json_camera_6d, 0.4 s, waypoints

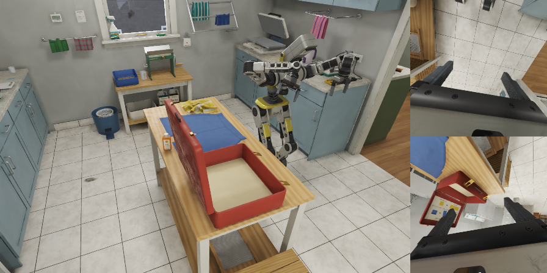R 505 -251 1547, -34 92 -20, 92 37 13, 110. L 909 -300 1707, 0 83 56, 93 -21 31, 110. Base. Camera 1818, -1 -83 -56
{"right": {"position": [0.505, -0.251, 1.547], "rotation": [-0.193, 0.136, 0.972, 0.919, 0.371, 0.131], "gripper": 0.110}, "left": {"position": [0.909, -0.300, 1.707], "rotation": [-0.377, -0.516, 0.769, 0.926, -0.214, 0.310], "gripper": 0.110}, "base": [0.000, 0.000, 0.000]}

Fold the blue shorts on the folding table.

{"right": {"position": [0.505, -0.251, 1.548], "rotation": [-0.193, 0.137, 0.972, 0.920, 0.370, 0.131], "gripper": 0.110}, "left": {"position": [0.909, -0.301, 1.707], "rotation": [-0.377, -0.514, 0.770, 0.926, -0.215, 0.310], "gripper": 0.110}, "base": [0.004, 0.000, -0.033]}
